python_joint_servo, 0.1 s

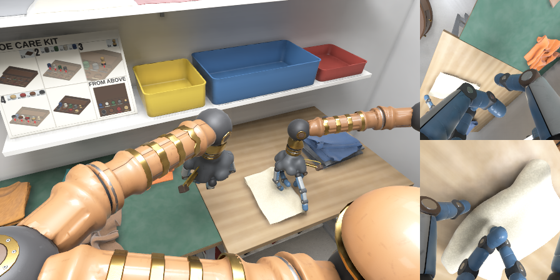R joints 33 76 -104 99 80 -77 -23, 626 -62 36, -9 7 -99, 0 100 7, 52, tips 0 -60 179, 139 0 161, 0 12 179, 20 0 142. L joints 80 104 -89 139 84 -67 -37, 548 318 307, 34 -7 -94, 18 98 -1, 40, tips 0 25 179, -21 0 142, 0 -35 179, -140 0 161. Torso joints 349. Base. Camera 19 506 920, 72 -27 -64, -35 -94 1
right.servo_j([0.579, 1.333, -1.816, 1.723, 1.400, -1.335, -0.394])
right.gripper.move(0.052)
right.move_thumb(0.000, -0.060, 0.179)
right.move_index(0.139, 0.000, 0.161)
right.move_middle(0.000, 0.012, 0.179)
right.move_ring(0.020, 0.000, 0.142)
left.servo_j([1.392, 1.816, -1.546, 2.419, 1.475, -1.173, -0.653])
left.gripper.move(0.040)
left.move_thumb(0.000, 0.025, 0.179)
left.move_index(-0.021, 0.000, 0.142)
left.move_middle(0.000, -0.035, 0.179)
left.move_ring(-0.140, 0.000, 0.161)
torso.move(0.349)
base.move(0.000, 0.000, 0.000)

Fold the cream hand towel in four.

right.servo_j([0.578, 1.332, -1.816, 1.722, 1.399, -1.335, -0.394])
right.move_ring(0.020, 0.000, 0.143)
left.servo_j([1.392, 1.816, -1.546, 2.419, 1.475, -1.173, -0.654])
left.move_thumb(0.000, 0.025, 0.178)
left.move_index(-0.020, 0.000, 0.143)
left.move_ring(-0.139, 0.000, 0.161)
